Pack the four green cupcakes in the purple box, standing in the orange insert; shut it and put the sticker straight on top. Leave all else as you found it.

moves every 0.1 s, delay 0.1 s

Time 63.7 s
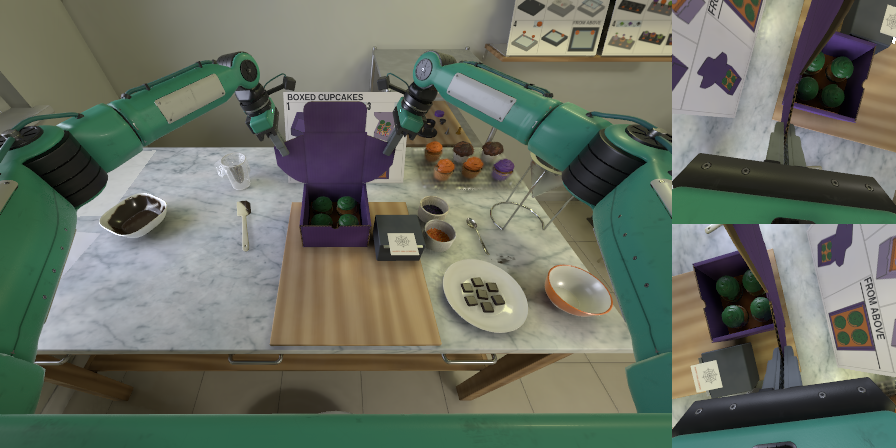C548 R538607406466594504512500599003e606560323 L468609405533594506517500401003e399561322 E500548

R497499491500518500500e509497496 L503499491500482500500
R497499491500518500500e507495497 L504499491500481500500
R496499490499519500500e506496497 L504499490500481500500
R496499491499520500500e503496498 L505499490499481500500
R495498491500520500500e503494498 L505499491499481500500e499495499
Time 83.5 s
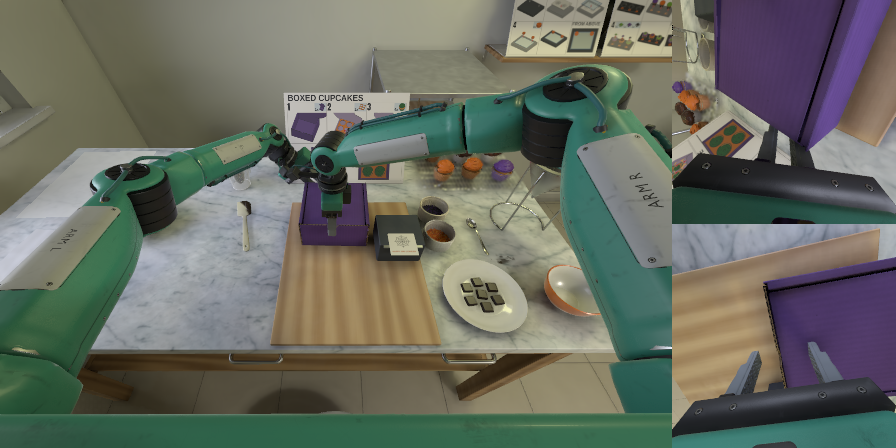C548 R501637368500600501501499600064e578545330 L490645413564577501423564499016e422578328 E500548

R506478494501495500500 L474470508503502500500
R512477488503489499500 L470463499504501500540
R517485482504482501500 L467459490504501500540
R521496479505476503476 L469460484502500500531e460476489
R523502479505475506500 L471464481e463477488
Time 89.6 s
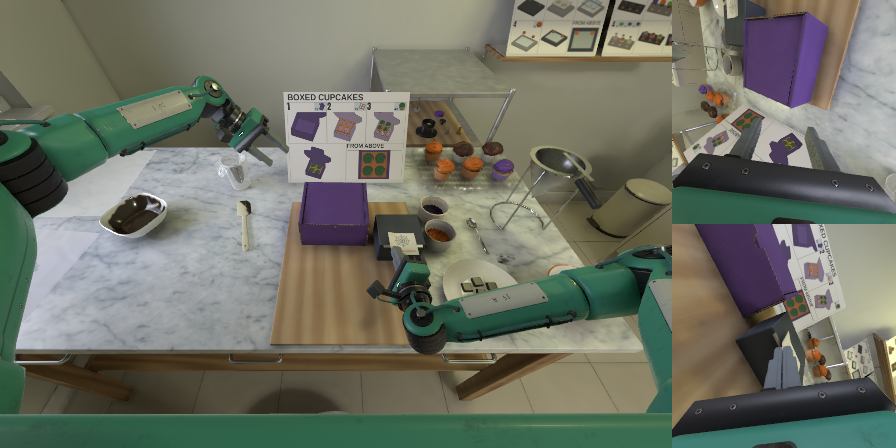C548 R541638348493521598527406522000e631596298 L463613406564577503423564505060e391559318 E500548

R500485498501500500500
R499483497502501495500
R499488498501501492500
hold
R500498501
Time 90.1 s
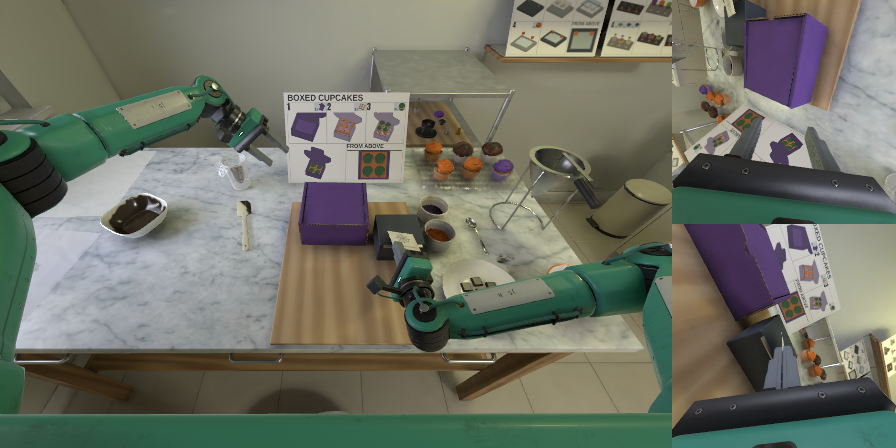C548 R541633348495521598521405521000e631594300 L463613406564577503423564505060e391559318 E500548

R501499500501500500500
hold
R500499498
hold
hold
R500492499e500493503
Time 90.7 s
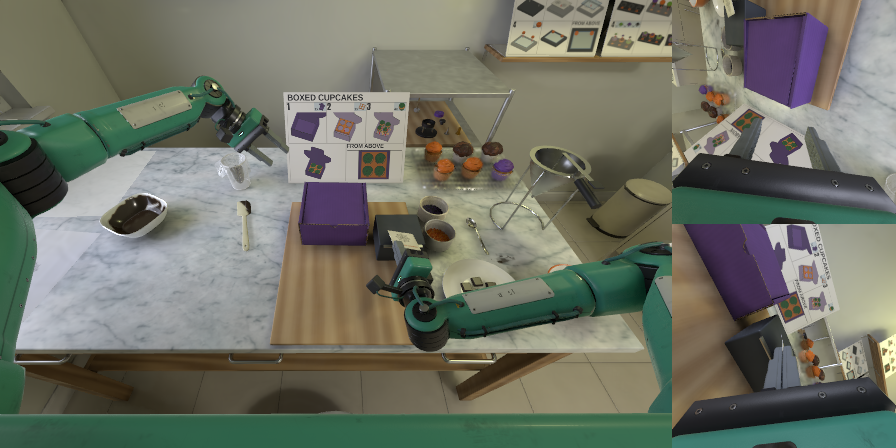C548 R541632348495520598521404521000e631594300 L462613406564577503423564505060e391559318 E500548

R498485501500500499500
R490484508499500497500
R480487516499500495500
R472490524498500493500e470493527
R466494528497501493500
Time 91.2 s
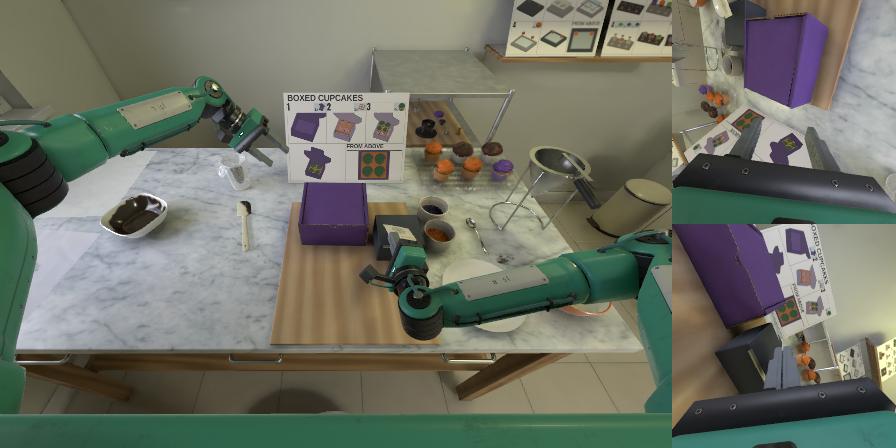C548 R535626353496522598515404522000e623590308 L462613406564577503423564505060e391560318 E500548

R464495530497501493500
R465496529496501494500
R466495529495500495500e464491522
R465496529493500496500
R465497529492500497500
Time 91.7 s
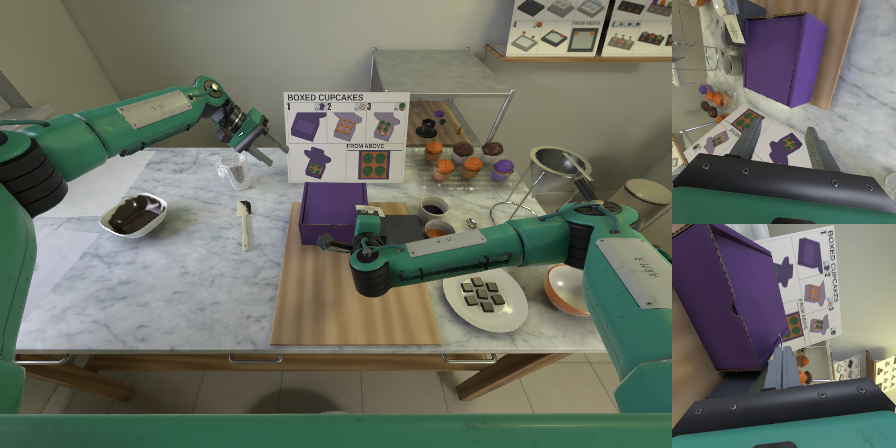C548 R516624370501530596504405529000e603587321 L463613406564577503423564505060e391559318 E500548

R466498528492499498500
R470497525493499499500
R476498519494499499500
R484501512495499499500e482495506
R491503507497499500500
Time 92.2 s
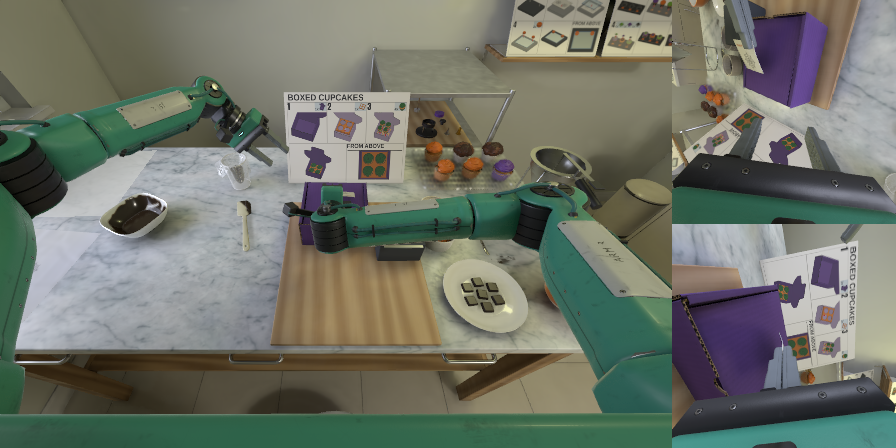C548 R500624384502542591501409542000e589585326 L463613406564577503423564505060e391559318 E500548

R497502503
hold
hold
hold
hold
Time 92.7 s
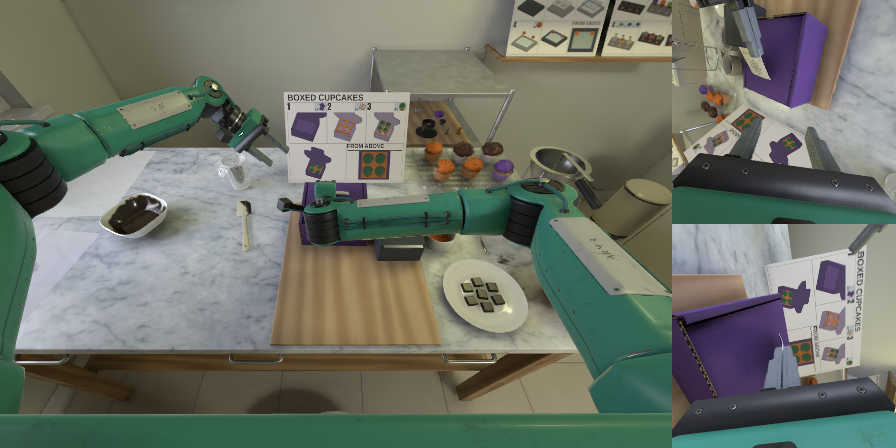C548 R498625385501544590500410544000e588585326 L463613406564576503423564505060e391559318 E500548

hold
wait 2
R501502498498500500500
R501505497496500500500
R501508496492500501500
R501509496489500501500
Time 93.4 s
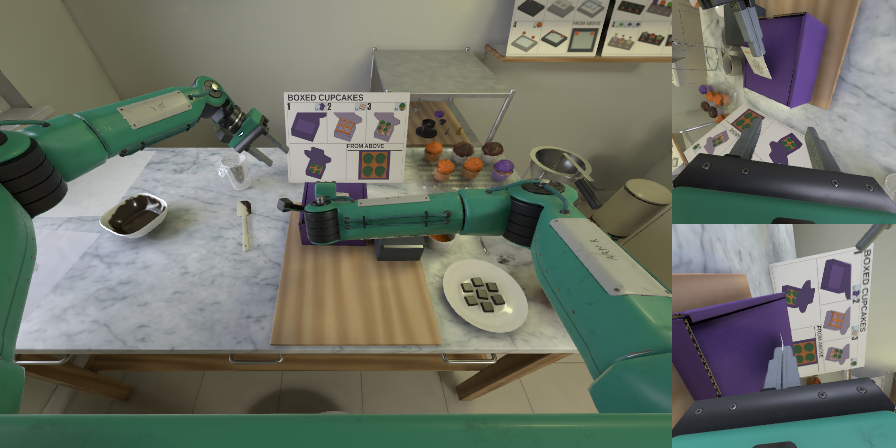C548 R498627385501550587501413550000e588585326 L463613406564576503423564505060e391559318 E500548

R500508497485500500500
R500506497481500500500
R501505497480500500500
R501504497480500500500
R501503498480500501500
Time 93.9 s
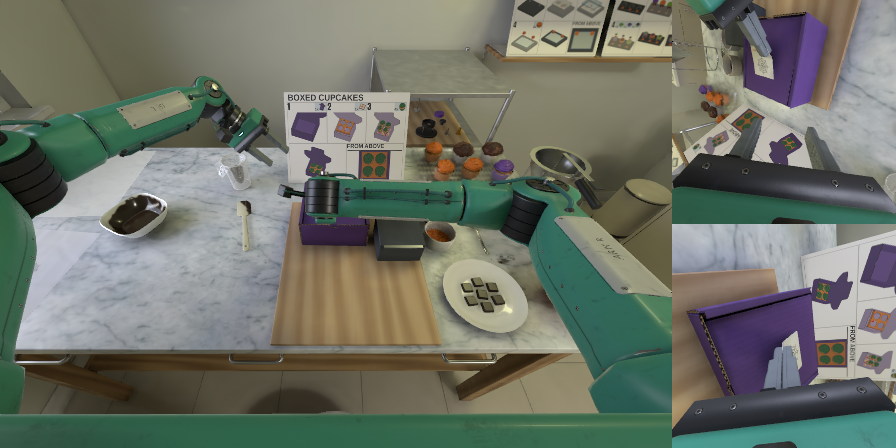C548 R498631384501576565501435576000e587584327 L463613406564577503423564505060e391559318 E500548

R501503499480500501500
R501504499480500500500e490495503
R501504499481500500500
R500502499484500501500
R501502499486500501500
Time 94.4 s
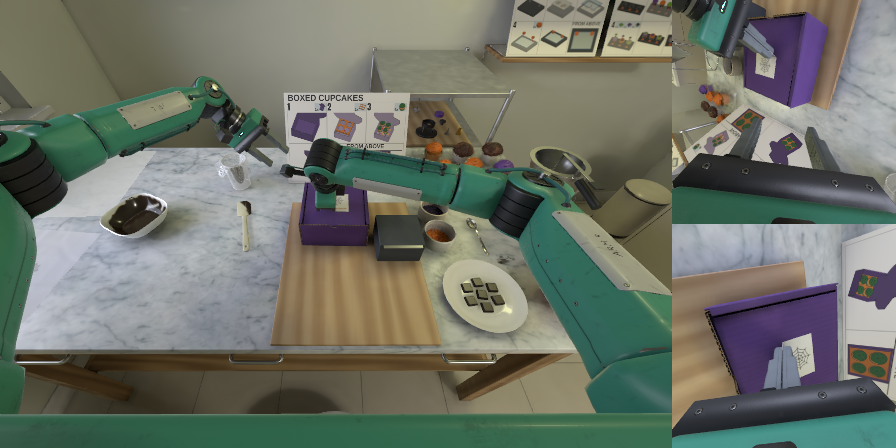C548 R498634384500594535501465594000e583582328 L463614406564576503423564505060e391559318 E500548

R501502499490500500500
R501503499494500500514
R501503499
hold
hold
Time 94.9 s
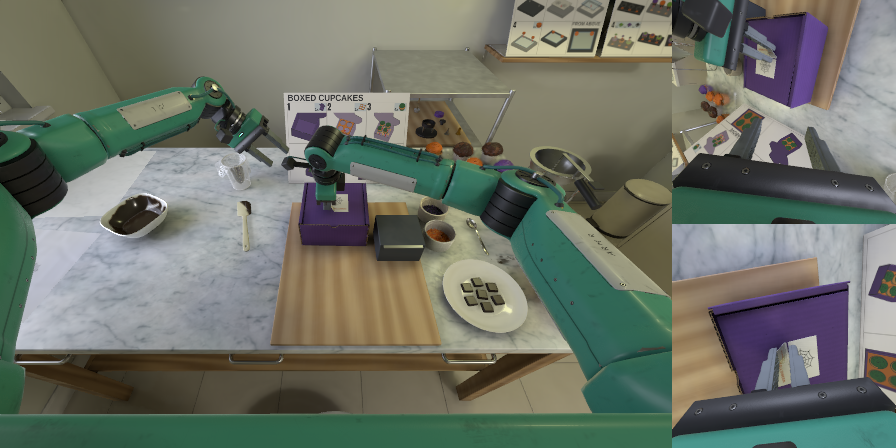C548 R498635384500597524501476597014e581582328 L463613406564576503423564505060e391559318 E500548

hold
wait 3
R501491500
R502483500499500500500
R504486502495500500500
R506496504491500500500
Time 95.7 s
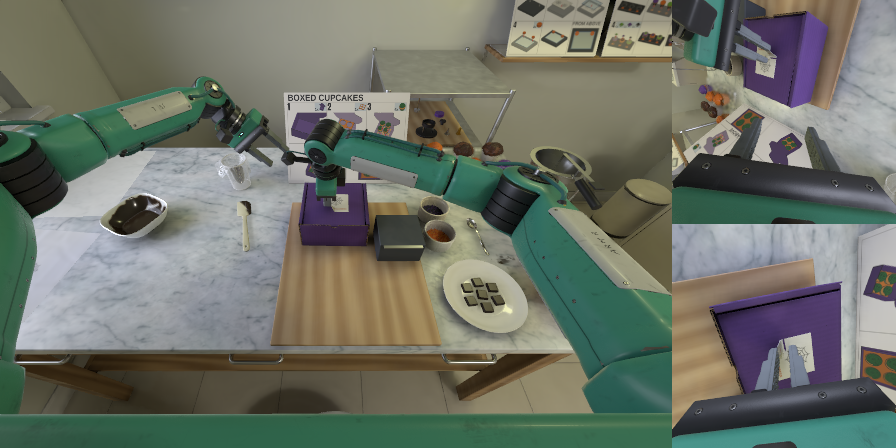C548 R498630384500598521501479598014e580580329 L463613406564576503423564505060e391559318 E500548

R507503506489500500500
R507506506489500500500
R506507503492500500500
R504507501496500500500
R502508500498500500500
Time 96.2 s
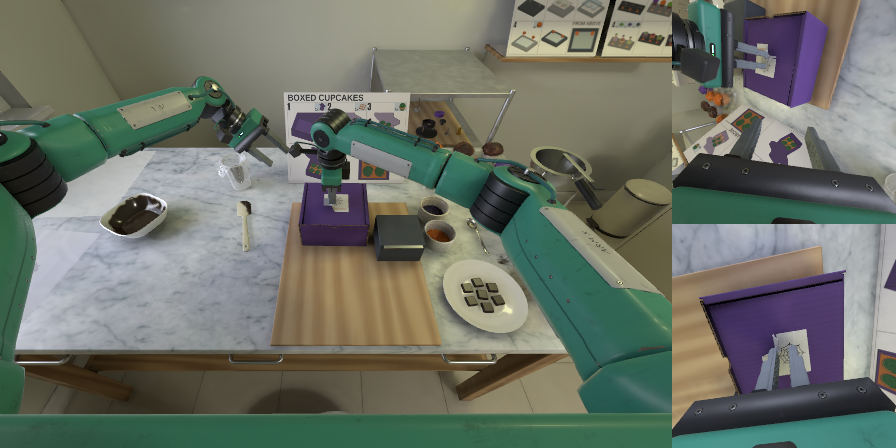C548 R501634387500600505501495600014e576581329 L463614405564576503423564505060e391559317 E500548

R501508499
R501506499
R501503498
R502498497
R504493497
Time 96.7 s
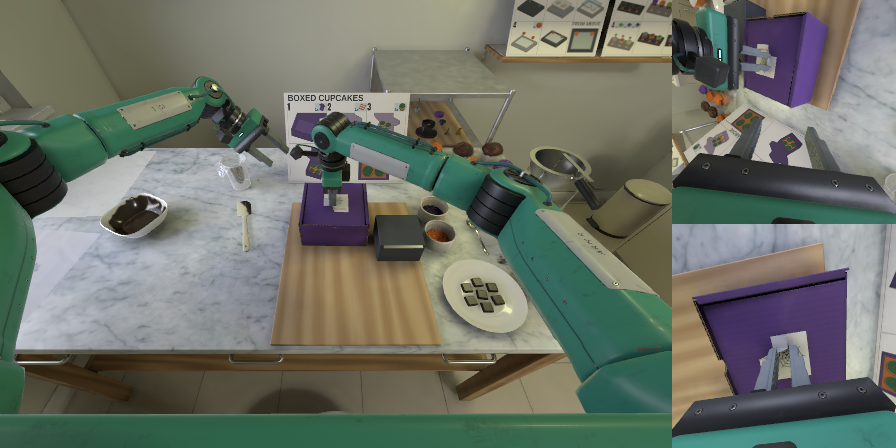C548 R501635387500600504501496600014e576582329 L463614406564576503423564505060e391559318 E500548

R513493499
R521496499e515497499
R517504498e512500498
R508509498
R502507499
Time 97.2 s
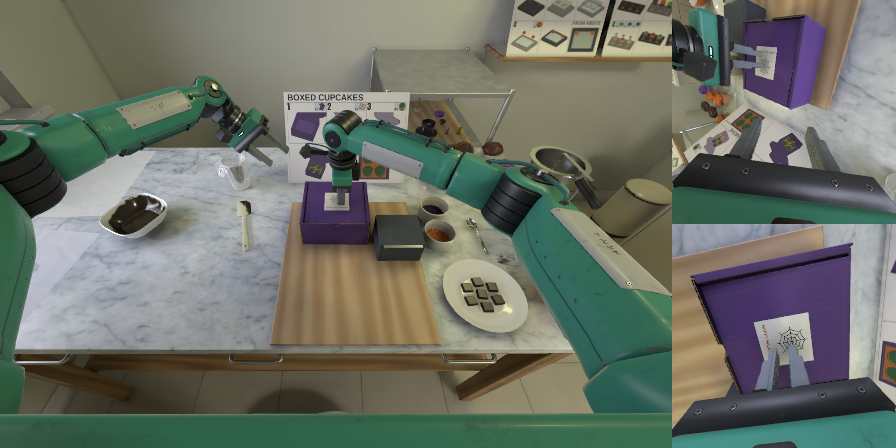C548 R507636387500600504501496600014e581582328 L463613406564577503423564505060e391559318 E500548

hold
hold
hold
R501486499
R503471498
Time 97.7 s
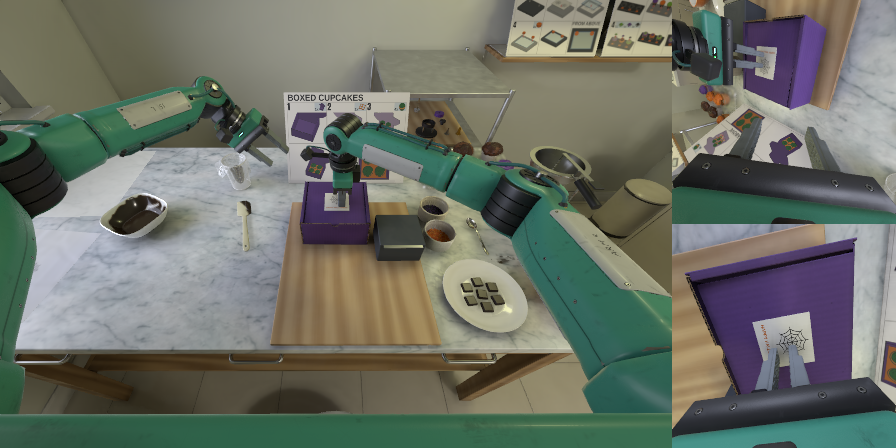C548 R508634387500600504501496600014e582581328 L463613406564577503423564505060e391559318 E500548

R515463494
R530465488500500500540
R543472484500500500540
R548479483500500501540e544492488
R550483482e545492485
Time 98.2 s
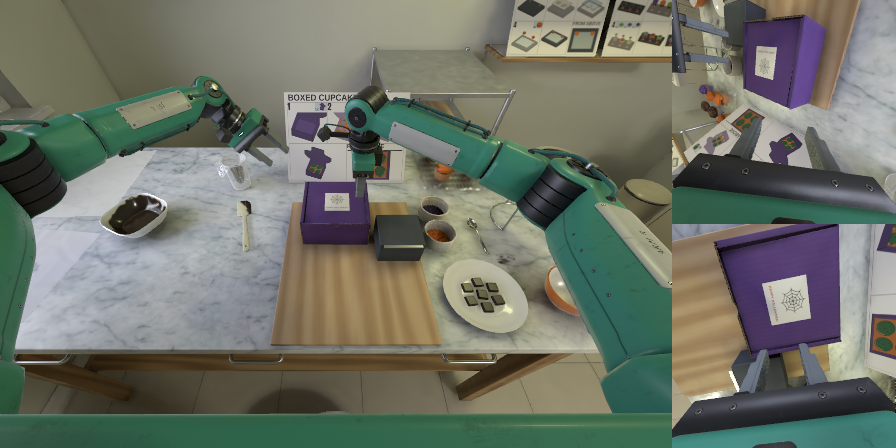C548 R524618382500600505502495600060e599575325 L463613406564576503423564505060e391559318 E500548

R550483482
R548483481
R545484482
R536488486
R526491490
